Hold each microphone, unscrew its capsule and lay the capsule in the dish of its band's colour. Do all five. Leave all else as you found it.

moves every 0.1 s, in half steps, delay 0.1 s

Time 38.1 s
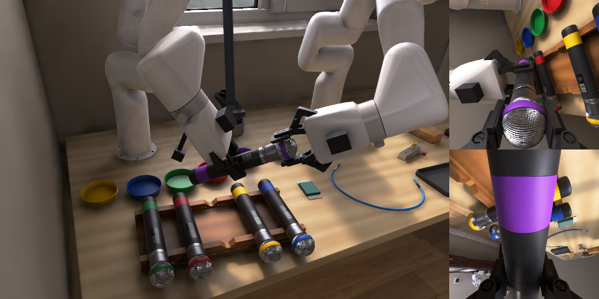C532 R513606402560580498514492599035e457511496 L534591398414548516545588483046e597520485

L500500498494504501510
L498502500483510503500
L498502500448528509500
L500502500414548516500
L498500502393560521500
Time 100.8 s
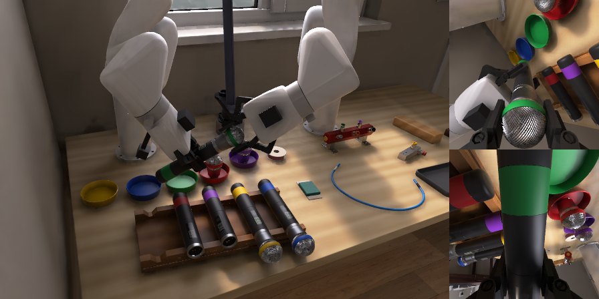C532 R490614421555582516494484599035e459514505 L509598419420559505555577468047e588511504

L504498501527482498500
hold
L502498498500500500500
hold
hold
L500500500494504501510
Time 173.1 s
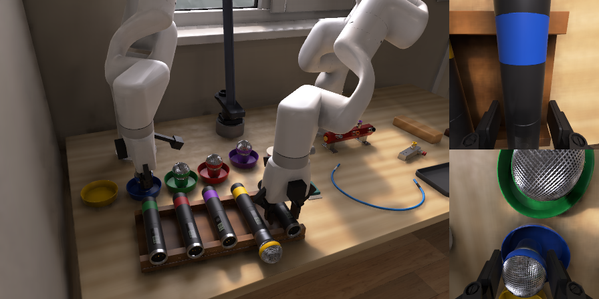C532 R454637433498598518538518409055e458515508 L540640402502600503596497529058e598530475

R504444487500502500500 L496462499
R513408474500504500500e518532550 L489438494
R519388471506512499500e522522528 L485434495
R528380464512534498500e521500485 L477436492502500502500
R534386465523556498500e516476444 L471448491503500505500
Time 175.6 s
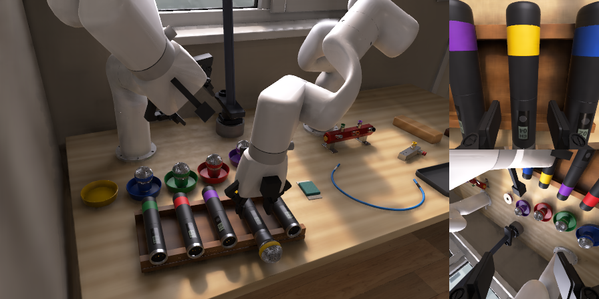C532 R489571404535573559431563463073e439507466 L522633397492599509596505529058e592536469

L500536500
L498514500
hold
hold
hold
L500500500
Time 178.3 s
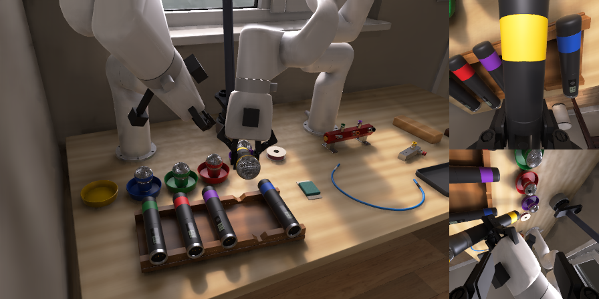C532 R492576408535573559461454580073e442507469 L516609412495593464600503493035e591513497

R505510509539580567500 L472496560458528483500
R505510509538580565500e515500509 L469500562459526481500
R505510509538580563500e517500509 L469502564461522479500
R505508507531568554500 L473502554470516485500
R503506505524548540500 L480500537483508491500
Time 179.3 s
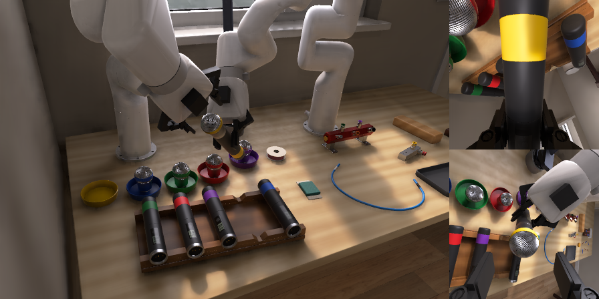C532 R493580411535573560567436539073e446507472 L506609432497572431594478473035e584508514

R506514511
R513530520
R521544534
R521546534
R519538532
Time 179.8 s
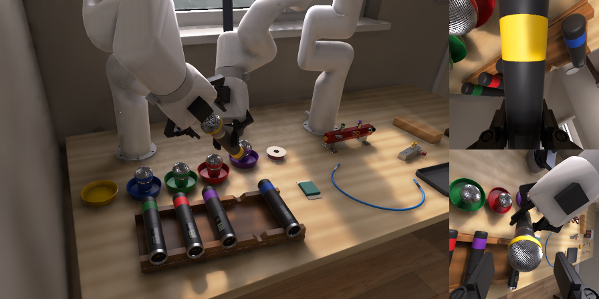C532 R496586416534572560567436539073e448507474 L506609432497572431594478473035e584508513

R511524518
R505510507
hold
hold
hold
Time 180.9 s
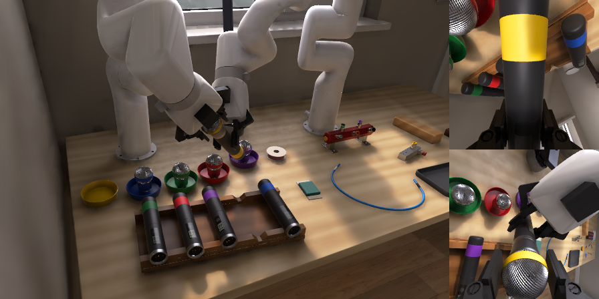C532 R498590419535573560567436539049e451507477 L506609432497572431594478473035e584508513

R500500500500500500460
R500500500500500500490
R500500500497494495490
R500500500483464471490
R500500500467430444500
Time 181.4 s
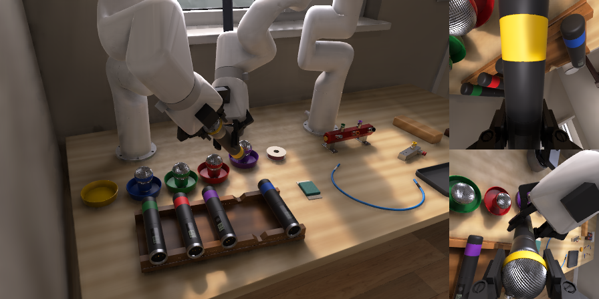C532 R498590419535573559563435542046e451507477 L506609432498572431594477474035e584508513

R500500500457412428500
R500500500454408425500
R500500500454406423500e500500502
R500500500456406424500
R500500498456408426500
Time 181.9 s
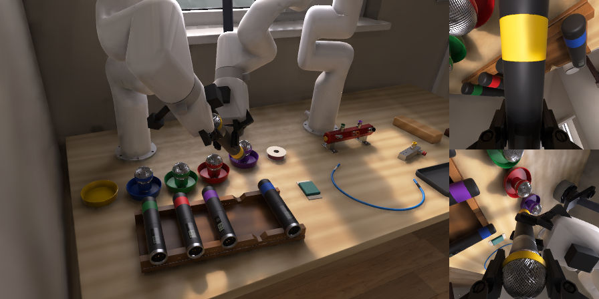C532 R498590419535572560470448580046e449507477 L506609432497572431594478473035e584508513

R500500500456410426500
R498500500454408423500
R498502500456408426500
R500502500456408426500
R500500500456408426500 L500498500500500500500
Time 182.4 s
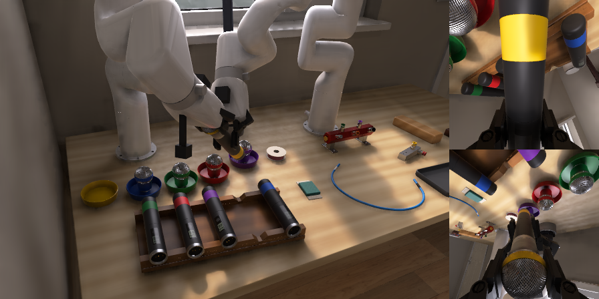C532 R498590419534572560407518531046e447507476 L506609432497572431594478473035e584508513

R500500500456408426500
R500500500456408424500
R500500500456408424500
R500500500454408423500
R500500500456408426500
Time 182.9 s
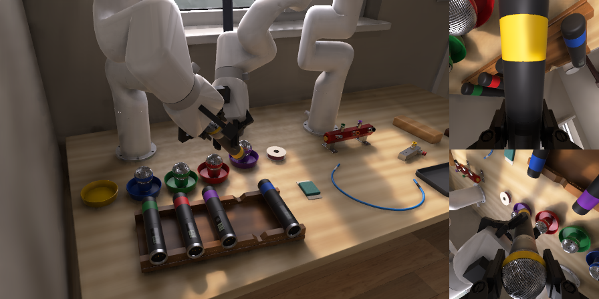C532 R498590419534573560449568447046e446507476 L506609432497572431594477473035e584508513

R500500498456408426500
R500498498456408424500
R498498498456406424500
R498498498454406423500
R498498498456408426500
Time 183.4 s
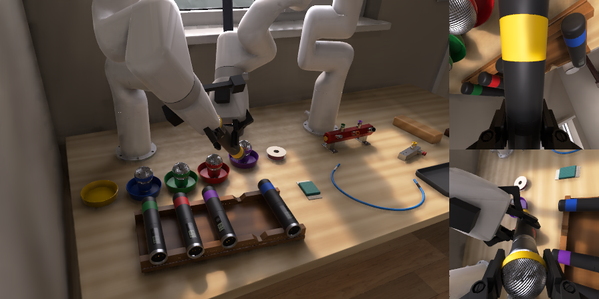C532 R498590419534573560549541423046e445506475 L506609432497572431594478473035e584508513

R498498498456408426500
R498498498459414430500e504500501
R498498498473442453500
R498498498489478482500
hold
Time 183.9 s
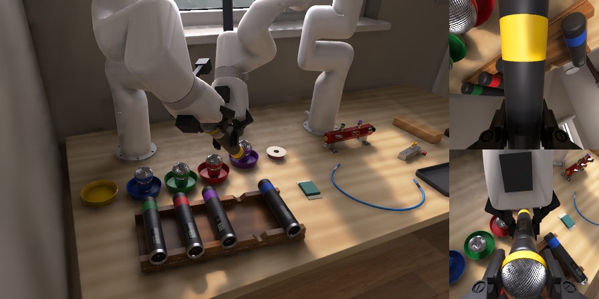C532 R498590419534573560593481469046e445506475 L506609432497572431594478473035e584508513

hold
R500500500501504504511
R502502500506514511500
R502502500520544536500 L502500502
R500500500535572559500
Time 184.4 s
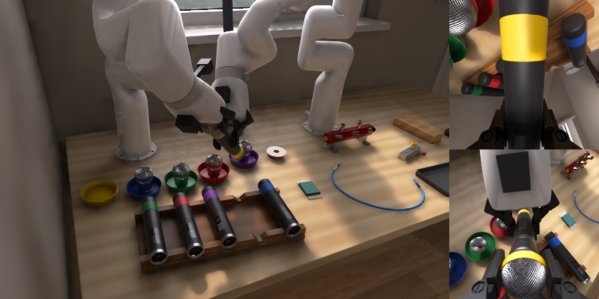C532 R498590419535573559592488462049e445506476 L506609432497572431594478473035e584508513

R500500502543588572500
R500500502544592574500
R500502502544592576500
R500500500542592576500
R500500500542592576500
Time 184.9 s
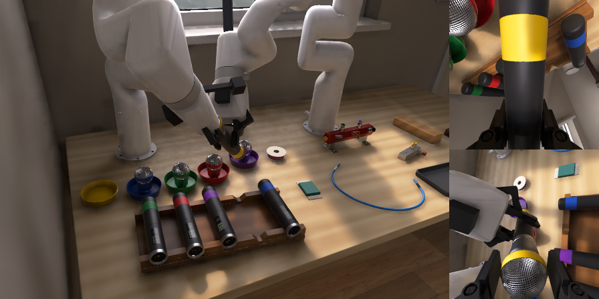C532 R498590419534573560526554420057e445507476 L506609432497572431594478473035e584508514

R500500500542592574500
R500500500544592574500e508500501
R500500500544594574500
R502498500544592574500
R500500500544592574500
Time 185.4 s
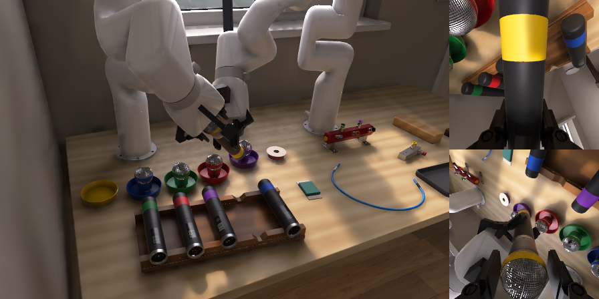C532 R498590419534573559430562464057e447507476 L506609432497572431594478473035e584508514

R502500500544592574500
R500500500544594576500
R500500500544594576500
R500500500544592576500
R500500500544592574500e510502502
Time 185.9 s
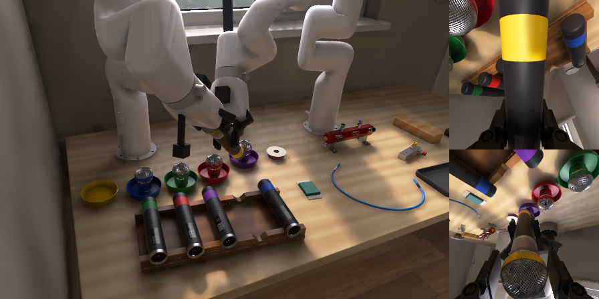C532 R498590419535573559413500550057e447507476 L506609432497572431594478473035e584508514

R500500500544592574500
R500500500544592574500
R500500500542592576500
R500500498542592576500
R500500500544592576500
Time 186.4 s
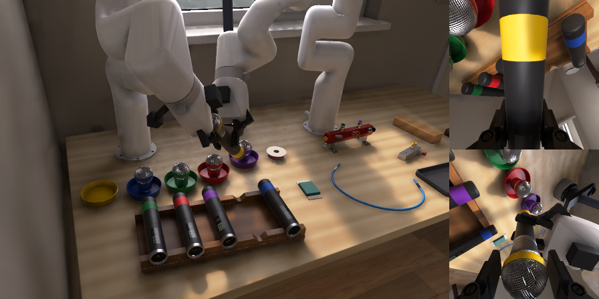C532 R498590419534573559495439579057e449507477 L506609432497572431594478473035e584508514

R498500500544592574500e512502500
R500500500541586570500e517502505
R502500500527556545500
hold
hold
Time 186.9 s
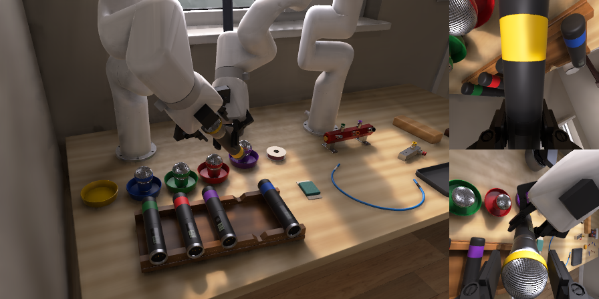C532 R498590419534573559570438535057e452507478 L506609432497572431594478473035e584508514

hold
R500500500497496495460
R500500500494486489460
R500500500479458466460
R500500500465428441460
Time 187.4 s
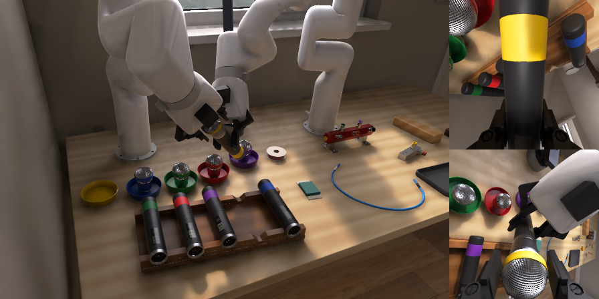C532 R498590419534573559564436542053e452507478 L506609432497572431594478473035e584508514

R500500500457410428460
R498500500456408426490
R498500500456406424490
R498500500456406424490
R498500500456408426500
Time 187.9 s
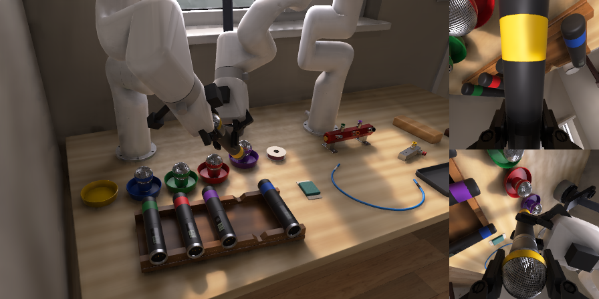C532 R498590419535573559470449580047e449507477 L506609432497572431593477473035e584508513

R498500500456408426500
R498500500456408426500
R500500500456408426500
R500500498456406426500
R500500498456408426500
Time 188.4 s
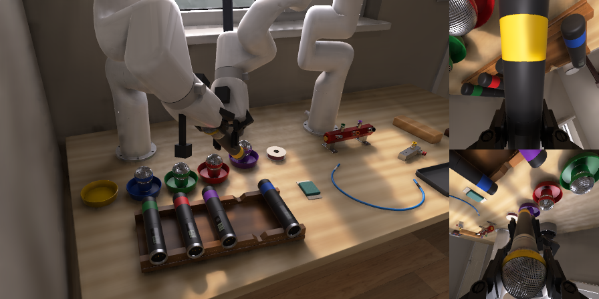C532 R498590419535573559407519531047e447507476 L506609432497572431594478473035e584508513

R498500500456408426500
R498500500454408425500e504500503
R500500500456408426500e504500503
R500500498454408425500
R500500498454408425500
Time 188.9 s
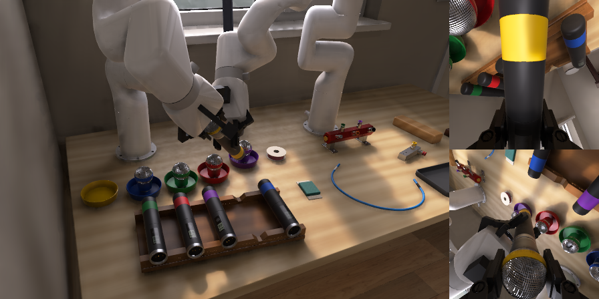C532 R498590419535572560449568448047e446507476 L506609432497572431594478473035e584508513

R500500498454408425500
R500500498455408428500
R500498498454408425500
R498498498454408423500
R498498498454408425500
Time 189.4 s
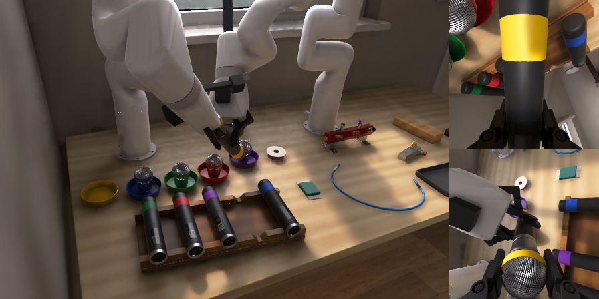C532 R498590419534572560549541423047e445507475 L506609432497572430594478473035e584508514

R499498496454408425500
R501496496459416430500
R499496496473444453500
hold
R500498498
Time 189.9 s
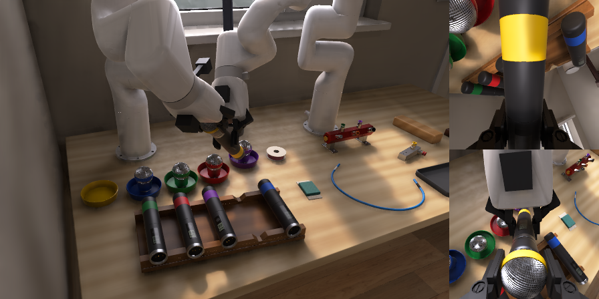C532 R498589418534573560593482469047e444506475 L506609432497572431594478473035e584508514

hold
hold
R500500500502506502510
R502502502506514511500
R502502502519544534500
R500500500533574558500
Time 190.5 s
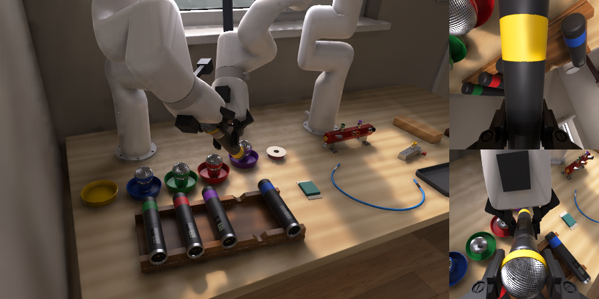C532 R498590419534573560592488462048e444506475 L506609432497572431594478473035e584508514

R500500500543590572500
R500500500544592574500
R500500500544592574500e508500501
R500500502544592574500e510500504
R500500502544592576500e508500501
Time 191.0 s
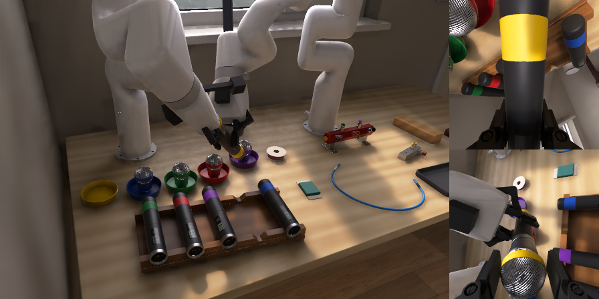C532 R498590419535573559526553419057e445507476 L506609432497572431594478473035e584508514

R500500500544592574500
R500500500542592574500
R500500500544592574500
R502500500544590574500
R500500500544592574500
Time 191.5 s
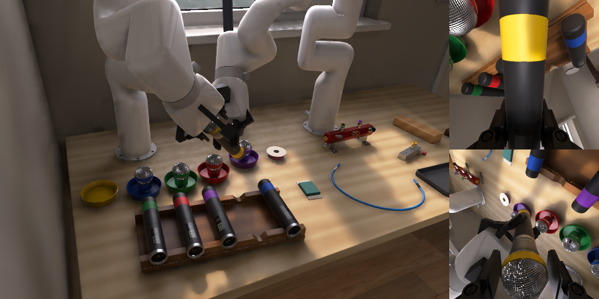C532 R498590419534573560430562464057e446507476 L506609432497572431594478473035e584508514

R500500500542592576500
R500500500544594576500
R500500500544592574500
R500500500544592574500e510502504
R500500500544592574500
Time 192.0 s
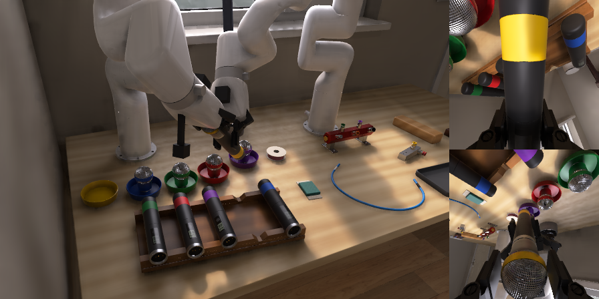C532 R498590419535573560413501550057e447507476 L506609432497572431594478473035e584508514

R500500500542592576500
R500500500544592576500
R500500500544592574500
R498500498544592574500
R500500500544592574500e513502504
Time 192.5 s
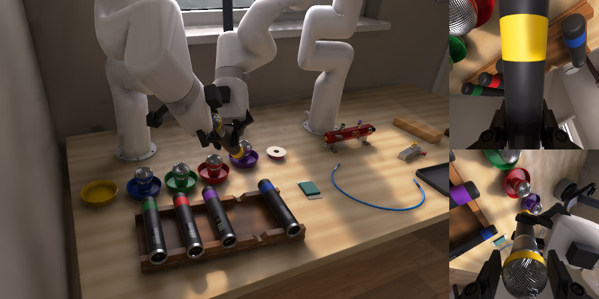C532 R498590419535573559494439579057e449507477 L506609432497572431594478473035e584508514

R500500500544592576500
R500500500541586572500
R502500502527556545500
R500500500
hold
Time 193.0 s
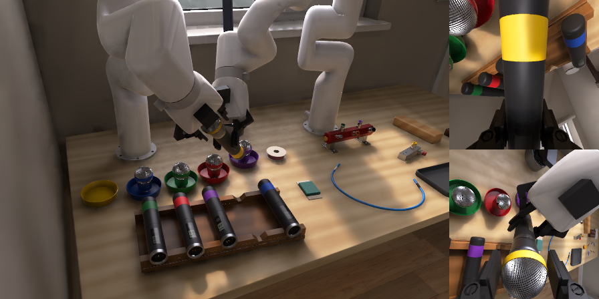C532 R498590419535573559570438535057e451507477 L506609432497572431594478473035e584508514

hold
hold
R500500500498496498460
R500500500494486489460
R500498500479458466460
R500498500465428441460
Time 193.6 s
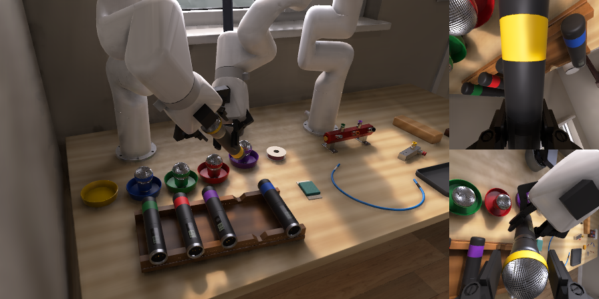C532 R498590419534573559567437539054e451507477 L506609432497572431594478473035e584508514

R500500500457410428460
R500502500456406424490
R500502500456406424490
R500500500456406426490
R498500500456408426500
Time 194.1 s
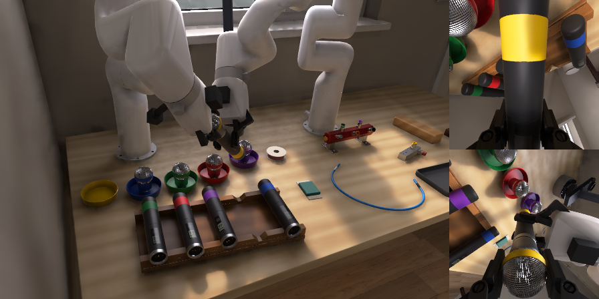C532 R498590419535573559480444580046e448507476 L506609432497572431594477473035e584508513

R498500500456408426500
R498502500456408426500
R500502500456408426500
R500500500456408426500
R500500500455408428500e504500503
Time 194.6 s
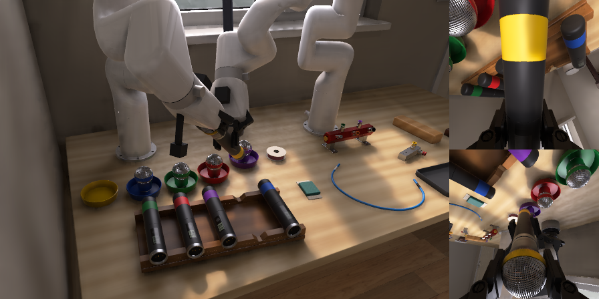C532 R498590419535573559409512539046e446507476 L506609432498573431594478473035e584508513

R500500500456408426500
R500500500456408426500
R500500500456408426500
R500500500454406425500
R500502500454406425500
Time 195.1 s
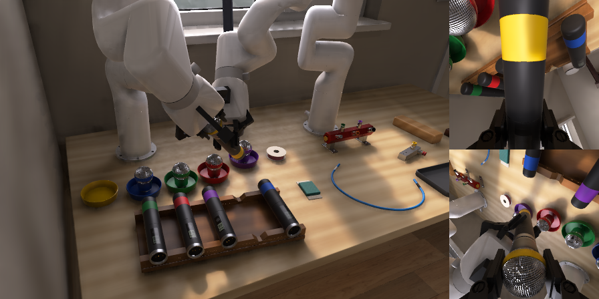C532 R498589419535572560440566455046e446507476 L506609432497572431594478473035e584508513

R500500500454408425500
R500500498456408426500
R500498498454406425500
R500498498454408425500
R500498498454408425500
